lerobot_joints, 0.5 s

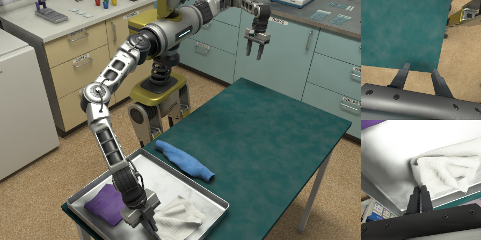R joints 65 78 -90 55 -63 52 -24, 431 -619 53, 35 9 -93, 14 98 15, 5. L joints 118 96 -113 133 97 -93 -63, 281 340 203, -1 -10 -99, -98 19 -1, 51. Torso joints 479. Base. Camera 881 -1111 1003, -45 64 -62, 81 58 1
{"right_j1.pos": 65.0, "right_j2.pos": 77.6, "right_j3.pos": -90.2, "right_j4.pos": 54.9, "right_j5.pos": -62.7, "right_j6.pos": 51.6, "right_j7.pos": -24.3, "right_grip.pos": 4, "left_j1.pos": 118.1, "left_j2.pos": 95.6, "left_j3.pos": -112.7, "left_j4.pos": 132.5, "left_j5.pos": 96.8, "left_j6.pos": -92.7, "left_j7.pos": -63.0, "left_grip.pos": 46, "t1.pos": 479.3, "forward.pos": 0.0, "left.pos": 0.0, "turn_left.pos": 0.0}

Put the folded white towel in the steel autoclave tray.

{"right_j1.pos": 60.9, "right_j2.pos": 68.1, "right_j3.pos": -86.3, "right_j4.pos": 27.7, "right_j5.pos": -54.3, "right_j6.pos": 59.0, "right_j7.pos": -45.8, "right_grip.pos": 3, "left_j1.pos": 118.1, "left_j2.pos": 95.6, "left_j3.pos": -112.7, "left_j4.pos": 132.5, "left_j5.pos": 96.8, "left_j6.pos": -92.7, "left_j7.pos": -63.0, "left_grip.pos": 46, "t1.pos": 479.3, "forward.pos": -0.1, "left.pos": 0.0, "turn_left.pos": 0.0}
